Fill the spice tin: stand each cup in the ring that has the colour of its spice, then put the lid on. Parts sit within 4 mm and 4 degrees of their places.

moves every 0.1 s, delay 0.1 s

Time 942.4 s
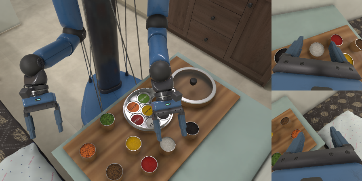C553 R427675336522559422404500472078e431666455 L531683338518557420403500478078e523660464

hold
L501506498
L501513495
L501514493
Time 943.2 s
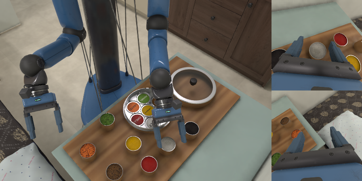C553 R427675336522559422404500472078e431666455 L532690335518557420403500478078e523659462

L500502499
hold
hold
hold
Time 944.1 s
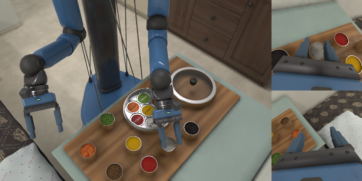C553 R427675336522559422404500472078e431666455 L532691334518558420403500478045e523659461

L499478504
L498478508
L498489508
L499501506
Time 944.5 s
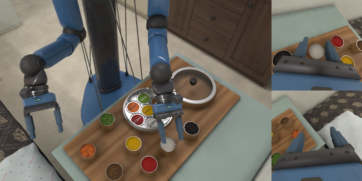C553 R427675336522559422404500472078e431666455 L532683336518558420403500478059e523659462

L500504503
L500502501
hold
hold
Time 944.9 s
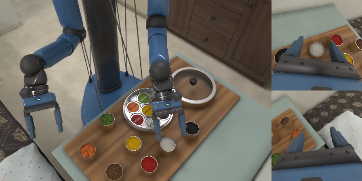C553 R427675336522559422404500472078e431666455 L531683338518558420403500478078e523660464

L500506498
L501512495
L502514493
L501512494
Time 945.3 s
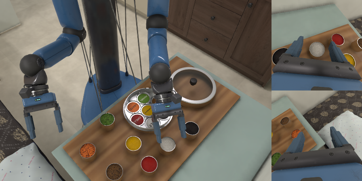C553 R427675336522559422404500472078e431666455 L531686337518558420403500478078e523660463

L501509496
L500506497500500500467
L500503499
L500502499
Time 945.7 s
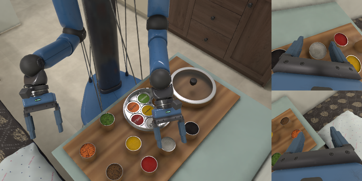C553 R427675336522559422404500472078e431666455 L532691335518558420403500478078e523659461

hold
hold
hold
hold
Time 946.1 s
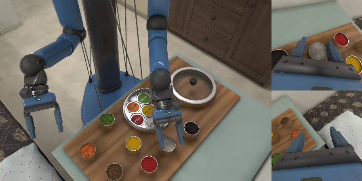C553 R427675336522559422404500472078e431666455 L532691334518558420403500478061e523659461

hold
hold
L500492501
L500484501500500500533
L499478504
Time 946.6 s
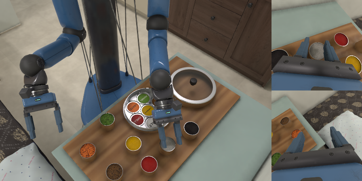C553 R427675336522559422404500472078e431666455 L532690334518558420403500478045e523659461

L498478507
L498489508
L499501506
L500504504
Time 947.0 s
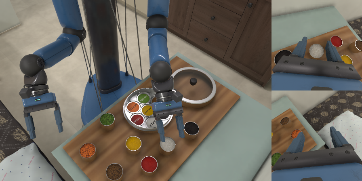C553 R427675336522559422404500472078e431666455 L531682337518558420403500478064e523659463

hold
L500500500
hold
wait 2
L501506497
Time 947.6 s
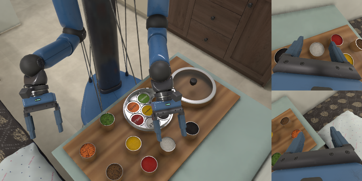C553 R427675336522559422404500472078e431666455 L531683338518558420403500478078e523660464

L501513494
L501514494
L501512495
L501509496
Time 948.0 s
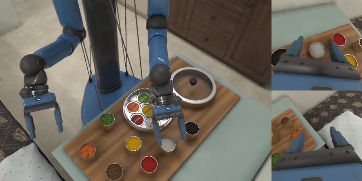C553 R427675336522559422404500472078e431666455 L532688336518558420403500478078e523659463

L501506497500500500467
L500503498
L500502499
hold
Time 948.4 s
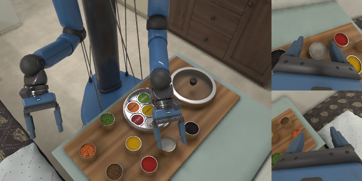C553 R427675336522559422404500472078e431666455 L532691335518558420403500478078e523659461

hold
hold
hold
hold
L500492501
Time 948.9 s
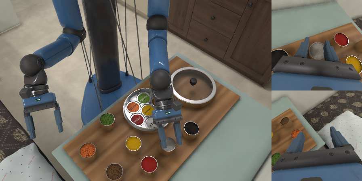C553 R427675336522559422404500472078e431666455 L532691334518558420403500478045e523659461

L500484501500500500533
L499478504
L498478507
L498489508
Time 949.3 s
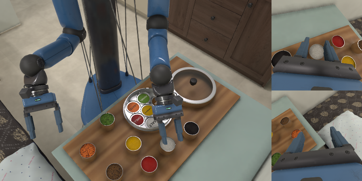C553 R427675336522559422404500472078e431666455 L532684336518558420403500478052e523659462

L499501506
L500504503
L500502501
hold
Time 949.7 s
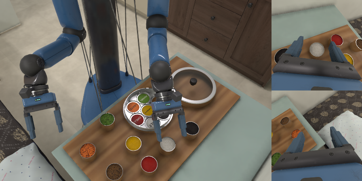C553 R427675336522559422404500472078e431666455 L531683338518558420403500478078e523660464

hold
L500506498
L501512495
L502514494
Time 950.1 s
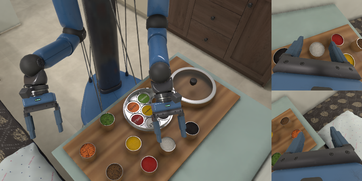C553 R427675336522559422404500472078e431666455 L531686337518558420403500478078e523660464

L501512494
L500509496
L500506498500500500467
L501504499
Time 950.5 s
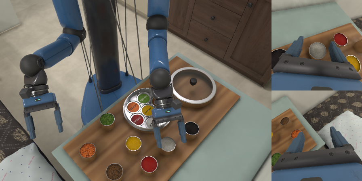C553 R427675336522559422404500472078e431666455 L532690335518558420403500478078e523659462

hold
hold
hold
L499500500
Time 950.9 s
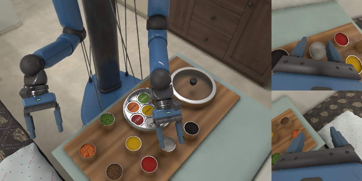C553 R427675336522559422404500472078e431666455 L532691335518558421403500478053e523659461

hold
hold
hold
L500492500
L500484501500501500533
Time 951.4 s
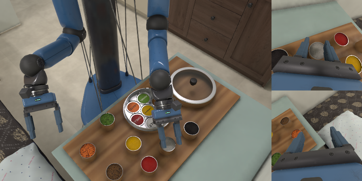C553 R427675336522559422404500472078e431666455 L532691335518558421403500478045e523659461

L500478504
L499478507
L498489508
L498501506
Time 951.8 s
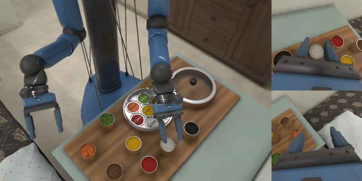C553 R427675336522559422404500472078e431666455 L532683336518558420402500478052e523659462

L500504503
L500502501
hold
hold
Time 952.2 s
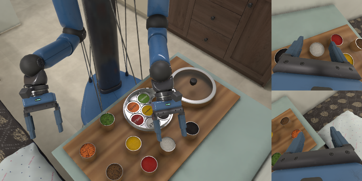C553 R427675336522559422404500472078e431666455 L531683338518558420402500478078e523660464

L501506498
L501513495
L501514493
L501512494
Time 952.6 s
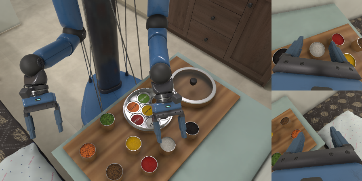C553 R427675336522559422404500472078e431666455 L531686337518558420402500478078e523659463

L501509496
L501506498500500500467
L501503499
L500502499
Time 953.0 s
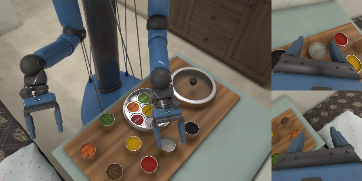C553 R427675336522559422404500472078e431666455 L532691335518558420402500478078e523659461

hold
hold
hold
hold
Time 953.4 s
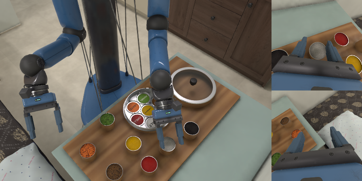C553 R427675336522559422404500472078e431666455 L532691334518558420402500478051e523659461

hold
hold
L500492501
L500484501500500500533
L499478504
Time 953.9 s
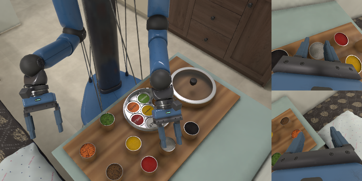C553 R427675336522559422404500472078e431666455 L532691335518558420402500478045e523659461

L499478507
L499489508
L499501506
L499504503
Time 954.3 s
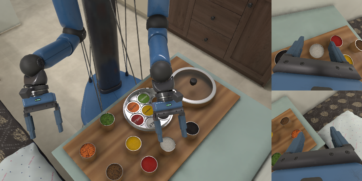C553 R427675336522559422404500472078e431666455 L531682337518558420402500478078e523659463

hold
hold
hold
L500506498
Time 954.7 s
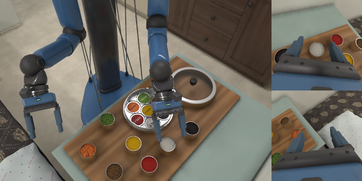C553 R427675336522559422404500472078e431666455 L531684338518558420402500478078e523660464

L501512495
L502514494
L502513495
L501509496
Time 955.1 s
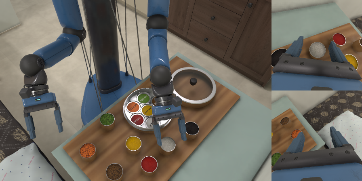C553 R427675336522559422404500472078e431666455 L532689336518558421402500478078e523659463

L500505497500500500467
L500503499
L500502500
L500501500
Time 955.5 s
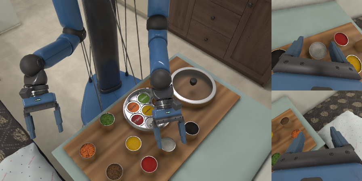C553 R427675336522559422404500472078e431666455 L532691335518558421402500478078e523659461

hold
hold
hold
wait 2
L500492500
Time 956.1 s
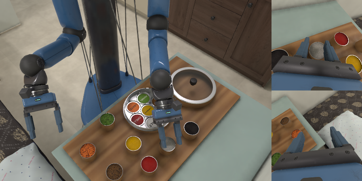C553 R427675336522559422404500472078e431666455 L532691335518558421402500478045e523659461

L500484501500500500533
L499478504
L498478507
L498489508
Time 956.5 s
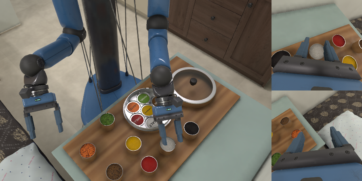C553 R427675336522559422404500472078e431666455 L532685335518558421402500478045e523659462

L499501506
L500504503
hold
hold
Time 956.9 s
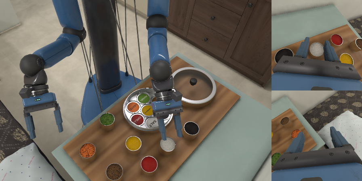C553 R427675336522559422404500472078e431666455 L531683338518558420402500478049e523660464

hold
hold
hold
L501506497
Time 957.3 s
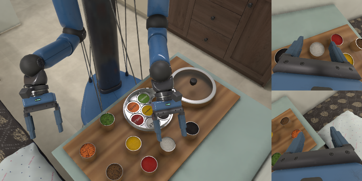C553 R427675336522559422404500472078e431666455 L531683338518558421402500478078e523660464

L501513495
L501514494
L501512494
L501509496
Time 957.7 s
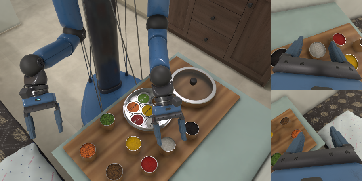C553 R427675336522559422404500472078e431666455 L532689336518558421402500478078e523659463

L500506498499500500467
L500503499
L500502499
hold
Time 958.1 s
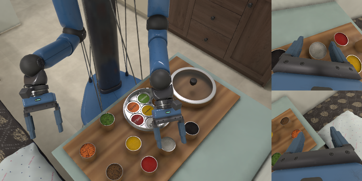C553 R427675336522559422404500472078e431666455 L532691335518557420402500478078e523659462

hold
hold
hold
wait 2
L500492501
